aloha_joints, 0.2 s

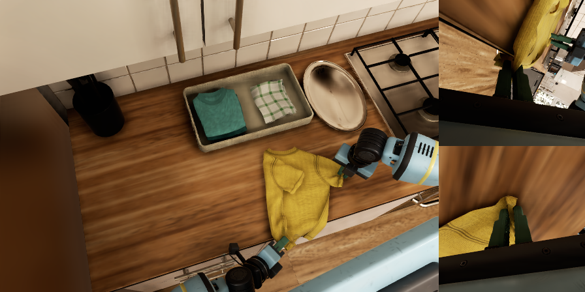R joints 139 37 -114 87 106 -79 98, 575 -231 924, 0 0 -100, -79 -62 0, 9. L joints 117 52 -104 136 -145 27 -40, 431 35 922, 38 -79 -49, 22 -43 87, 5. Torso joints 368. Base. Camera 330 266 1944, 40 -13 -91, -29 -96 1
[2.050, 0.910, -1.813, 2.376, -2.533, 0.480, -0.697, 0.04, 2.429, 0.639, -1.985, 1.519, 1.858, -1.383, 1.702, 0.08, 0.368, 0.000, 0.000, 0.000]

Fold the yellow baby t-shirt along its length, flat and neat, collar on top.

[2.051, 0.910, -1.814, 2.375, -2.532, 0.479, -0.698, 0.02, 2.421, 0.623, -1.984, 1.494, 1.864, -1.392, 1.693, 0.06, 0.368, 0.000, 0.000, 0.000]
